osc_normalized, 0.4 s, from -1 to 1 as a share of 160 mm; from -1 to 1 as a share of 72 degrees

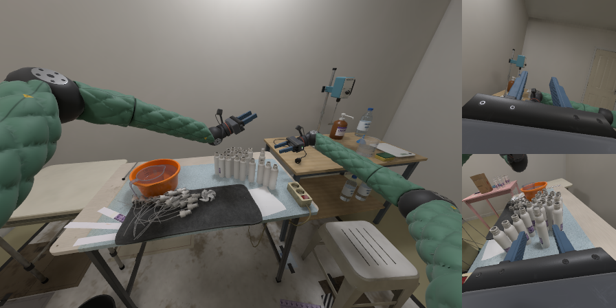R 882 -426 158, 0 97 -24, 100 0 1, 52. L 866 -247 362, 16 -90 40, -98 -18 0, 45. Camera 154 -21 542, 87 -15 -47, -17 -98 0

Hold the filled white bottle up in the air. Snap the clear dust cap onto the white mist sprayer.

[-0.003, -0.038, 0.033, 0.000, 0.000, 0.000, 0.05, -0.001, -0.003, 0.000, 0.000, 0.000, 0.000, 0.17]
